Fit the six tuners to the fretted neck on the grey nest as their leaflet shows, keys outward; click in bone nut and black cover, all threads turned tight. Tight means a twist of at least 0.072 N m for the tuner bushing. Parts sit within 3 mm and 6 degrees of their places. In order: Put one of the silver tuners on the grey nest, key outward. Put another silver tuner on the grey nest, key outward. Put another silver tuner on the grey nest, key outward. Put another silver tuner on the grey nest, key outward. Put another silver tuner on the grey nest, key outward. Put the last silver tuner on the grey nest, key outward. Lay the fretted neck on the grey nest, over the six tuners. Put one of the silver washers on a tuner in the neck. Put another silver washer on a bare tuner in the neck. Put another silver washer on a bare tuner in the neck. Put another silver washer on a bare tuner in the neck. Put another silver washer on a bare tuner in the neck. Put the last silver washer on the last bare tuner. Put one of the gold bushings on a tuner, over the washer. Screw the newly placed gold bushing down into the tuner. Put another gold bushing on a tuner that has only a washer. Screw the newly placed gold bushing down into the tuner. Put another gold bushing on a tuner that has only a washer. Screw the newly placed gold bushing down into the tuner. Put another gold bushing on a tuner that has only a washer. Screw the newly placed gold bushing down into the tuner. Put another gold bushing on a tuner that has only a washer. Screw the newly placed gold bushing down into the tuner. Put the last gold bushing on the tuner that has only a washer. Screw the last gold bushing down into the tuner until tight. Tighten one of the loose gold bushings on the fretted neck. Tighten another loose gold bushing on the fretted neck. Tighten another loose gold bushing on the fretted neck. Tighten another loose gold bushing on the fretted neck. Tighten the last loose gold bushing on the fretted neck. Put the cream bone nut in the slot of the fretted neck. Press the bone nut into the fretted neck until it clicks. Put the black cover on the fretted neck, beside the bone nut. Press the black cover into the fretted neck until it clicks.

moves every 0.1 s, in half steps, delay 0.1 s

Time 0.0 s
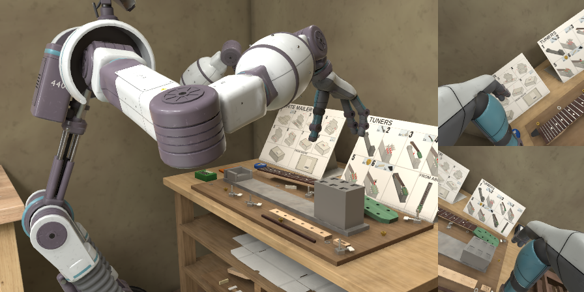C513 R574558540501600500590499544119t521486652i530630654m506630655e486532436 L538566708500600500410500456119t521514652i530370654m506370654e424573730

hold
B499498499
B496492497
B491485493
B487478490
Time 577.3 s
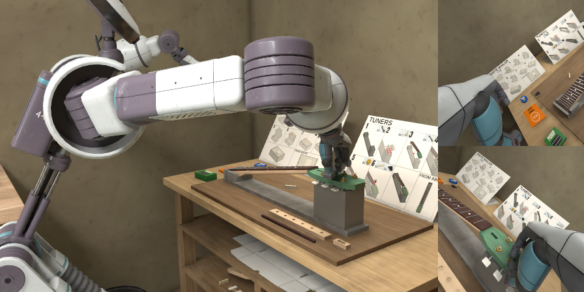C513 R580597565504600506565493576000t524542634i527570636m509554593e525514438 L478552721500600500407500464042t522484647i521399648m509445593e343529716

R498502500500508500500t502517492i503487491
R498500500500518500500i502486491m500500496
R498500500500528500500t502517492i502484491m500500496e505498509
R498500500500534500500m500500496
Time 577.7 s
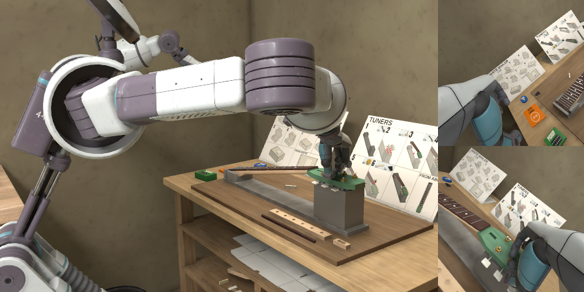C513 R580597565504600505570493571000t524544633i527570636m509554589e525514438 L478552721500600500407500464042t522484647i521399648m509445593e343529716

R498500500500536498500m500500496
R498502500500538498500m500500496
R498502500498538500500
R498502500498538500500m500500496e518494528
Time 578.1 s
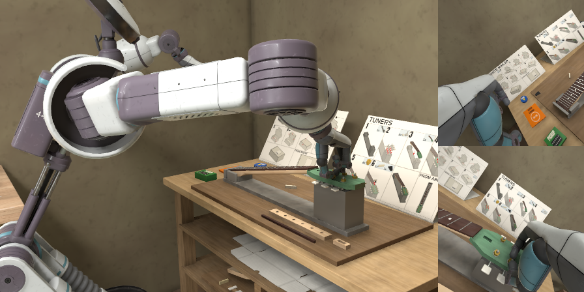C513 R580597565506600505586492551000t523544634i527570636m509554583e527515440 L478552721500600500407500464042t522484647i521399648m509445593e343529716

R498502500498538500500
R498502500498540500500
R498500500498540500500m500502499e522494540
R498500500498542500500
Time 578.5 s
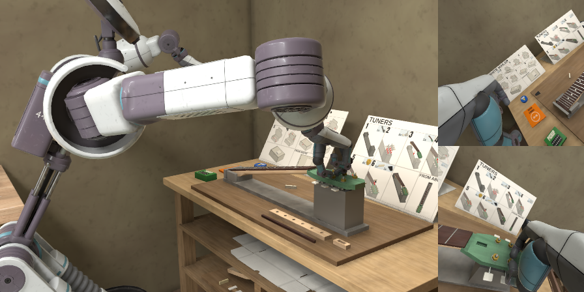C513 R580597565507600502597493525000t523544634i527571636m509554580e531514447 L478552721500600500407500464042t522484647i521399648m509445593e343529716

R498502502498536500500
R498502502500522500500e513496529
R500502500500510500500t503510495i502490494
R500500500t501502499i500498499
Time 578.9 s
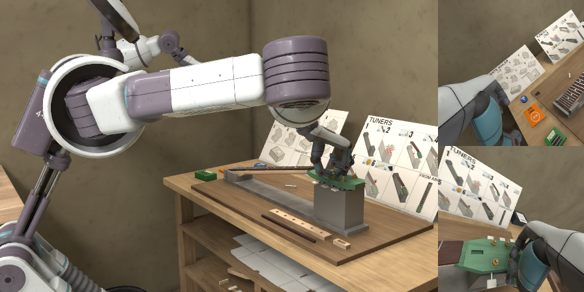C513 R579597565507600501600493501000t522544634i527571637m509556579e534513453 L478553721500600500407500464042t522484647i521399648m509445593e343529716

R500500500498504500500t501500500i500501500
Rt501499500
R500500502500504500500t501498500i500501500
R500500500500504500500t500498500i500502500
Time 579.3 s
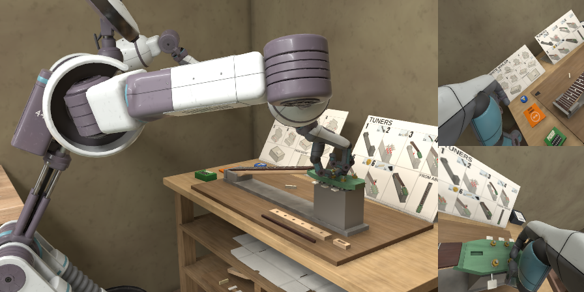C513 R579597565507600500600493498000t522543634i527571637m509556579e535513455 L478553721500600500407500464042t522484647i521399648m509445593e342528716

Rt500496500i499505500m500499504
Rt501496499i499505499m500498508
Rt501498499m500498509
Rm500500507
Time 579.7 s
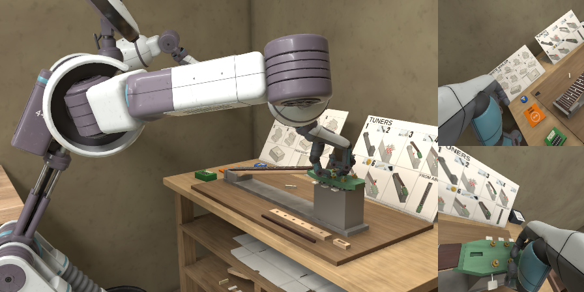C513 R579597565507600500600493496006t523539634i526576636m509555583e535513455 L478552721500600500407500464042t522484647i521399648m509445593e342528716

Rt501501500m500500505
R500500500500488500500m500500504
R500500500500454500500e476506454
R502500500500426500500
